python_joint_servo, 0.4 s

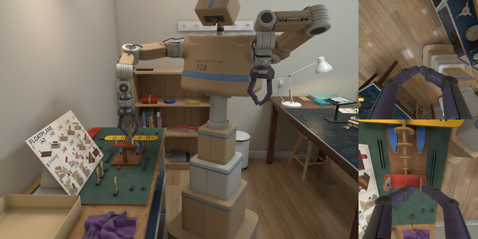R joints 89 26 -110 67 -70 10 13, 461 -276 179, -3 5 -100, -49 87 6, 13, tips 0 -15 146, 0 15 146. L joints 131 46 -115 115 -83 27 -115, 347 322 392, 0 0 -100, 0 -100 0, 0, tips 0 9 145, 0 -5 146. Torso joints 610. Base. Camera 1414 598 667, -81 -50 -31, -52 85 -1
right.servo_j([1.553, 0.455, -1.916, 1.173, -1.214, 0.172, 0.234])
right.gripper.move(0.013)
right.move_thumb(0.000, -0.015, 0.146)
right.move_index(0.000, 0.015, 0.146)
left.servo_j([2.287, 0.796, -2.010, 2.009, -1.454, 0.472, -2.010])
left.gripper.move(0.000)
left.move_thumb(0.000, 0.009, 0.145)
left.move_index(0.000, -0.005, 0.146)
torso.move(0.610)
base.move(0.000, 0.000, 0.000)

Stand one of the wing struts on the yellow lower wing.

right.servo_j([1.574, 0.558, -1.912, 1.230, -1.235, 0.159, 0.228])
right.gripper.move(0.014)
left.move_thumb(0.000, 0.006, 0.144)
left.move_index(0.000, -0.001, 0.144)
